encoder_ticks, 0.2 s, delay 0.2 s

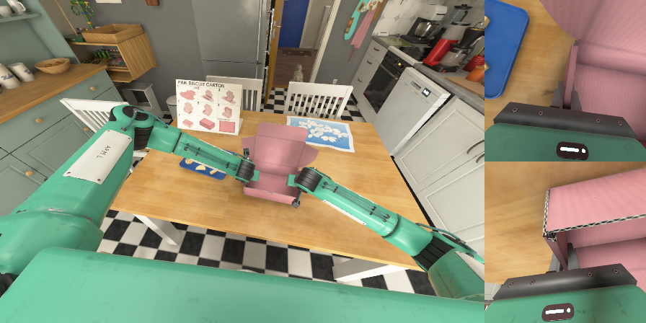R joints 38 40 -62 111 23 -82 68, 582 -200 39, 50 -8 -86, 13 99 -1, 9. L joints 85 17 -123 97 43 -56 98, 610 28 27, 50 -7 -86, -13 -99 0, 9. Torso joints 656. Base. Head 6 49. Camera 134 8 684, 65 7 -75, 11 -99 0
2481,2506,1337,3306,2306,1117,2827,9,3017,2238,652,3155,2533,1412,3166,9,656,0,0,2048,2119,2601

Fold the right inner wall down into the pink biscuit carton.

2471,2500,1333,3288,2293,1131,2828,8,3008,2234,651,3144,2526,1418,3162,6,656,0,0,2048,2117,2600
